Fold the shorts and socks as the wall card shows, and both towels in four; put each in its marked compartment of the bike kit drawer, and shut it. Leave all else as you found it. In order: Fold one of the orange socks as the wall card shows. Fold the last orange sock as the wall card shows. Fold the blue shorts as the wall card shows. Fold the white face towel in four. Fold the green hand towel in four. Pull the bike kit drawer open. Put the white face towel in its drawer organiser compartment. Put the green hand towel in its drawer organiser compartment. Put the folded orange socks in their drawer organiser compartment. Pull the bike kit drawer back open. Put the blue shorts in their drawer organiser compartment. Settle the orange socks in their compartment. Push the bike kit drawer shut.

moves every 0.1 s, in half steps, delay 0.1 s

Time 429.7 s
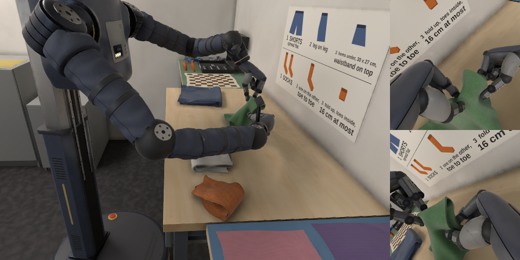C526 R559589472469515594595505530000t515536625i517552626m507544564r490541557l479540552e484569380 L559577483494599487401496515000t515467624i517451625m506455563r490457556l478459551e499546563

Rm500501499r499501499
R498500500r499501499
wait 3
R498498500
hold
hold
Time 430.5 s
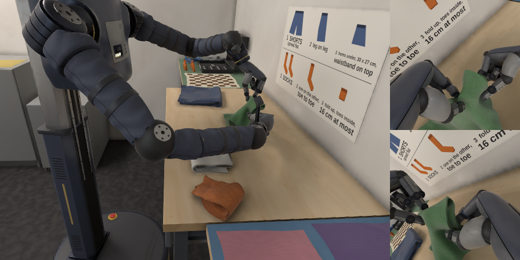C526 R559589472469515594595505530000t515536625i517552626m507545563r490543556l478541551e483569379 L559577483494599487401496515000t515467624i517451625m506455563r490457556l478459551e499546563

R500500500
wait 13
Lt503471488i506527485
Lt501484494i502512494m500501504r500501502l501501502
Lt500502499i499487501m500500507r500502506l501502505
Lt500511500i498479501m500501510l501502508
Lt500514500i498477500r500501504
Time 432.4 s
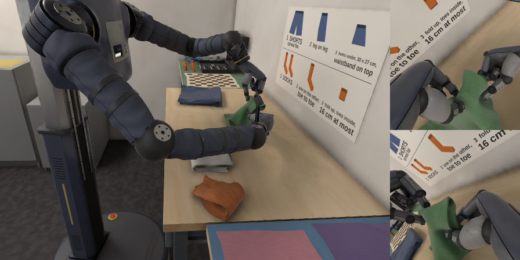C526 R559589472469515594595505530000t515536625i517552626m507545563r490543556l478541551e483569379 L559577483494599487401496515002t515468624i516445625m506456568r490458560l479460554e499546563

Lt500511501i499484499m500501504r500500502
Lt500504500i500495499m500500502r500500502l500500502
Lr500500502
Lt500499500r500500502
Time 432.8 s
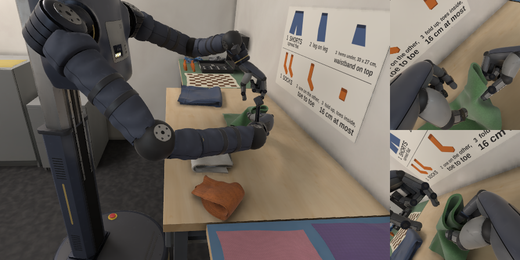C526 R559589472469515594595505530000t515536625i517552626m507545563r490543556l478541551e483569379 L559577483494599487401496515023t515480624i515426625m506457574r490459563l479461559e499546563

Li500501500
Lr500501501
Lr500501501
hold
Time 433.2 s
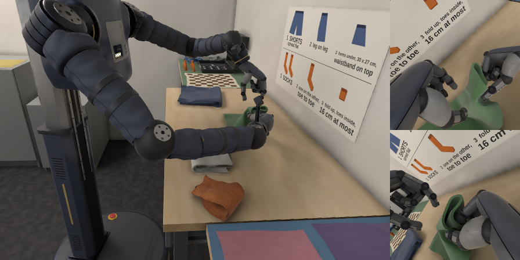C526 R559589472469515594595505530000t515536625i517552626m507545563r490543556l478541551e483569379 L559577483494599487401496515022t515479624i515427625m506457574r490459565l479461560e499546563

hold
L498488514500502498500
L496476530500504496500
R498498500 L495466548500506496500
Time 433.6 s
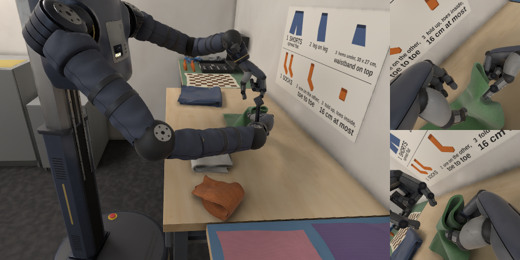C526 R559589472469515594595505530000t515536625i517552626m507545563r490543556l478541551e483569379 L559575485495599487401497516022t515479624i515427625m506457574r490460566l479461560e498546564

R496496502498498500500 L493462558500508496500
R496494502492500498500 L491472562500510496500
R498488502484502496500 L491488560500510494500e457474553
R498478502476502494500 L491496558500512492500
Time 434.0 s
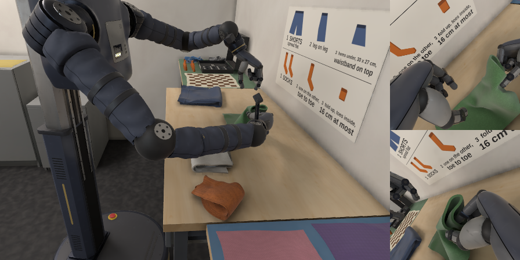C526 R558588473469519593595505530000t515536625i517552626m507545563r490543556l478541551e484568378 L557569498498599487403501523022t515479624i515427625m506457574r490460566l479461560e492541573

R496466506470502492500 L489498558500514492500
R494458510466502493500 L485502558502514492500
R492452512466502493500 L485502558502514492500
R492446514466502493500 L485502556502514492500
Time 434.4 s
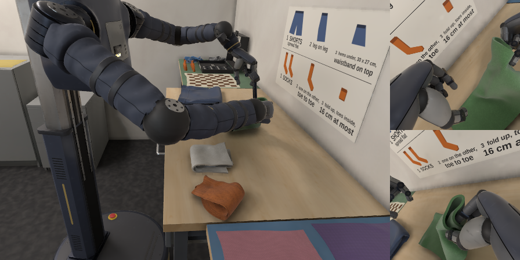C526 R557580475473544585596507527000t515536625i517552626m507545563r490543556l478541551e494545368 L555569512503599488406507534022t515479624i515427625m506457574r490460566l479461560e478535586

R492444514466502493500e550322511 L485502556502512492500
R492442514466502492500 L485504554502512492500
R492442514466502492500 L485504552502514492500
R492446512464502493500 L483504550500514494500
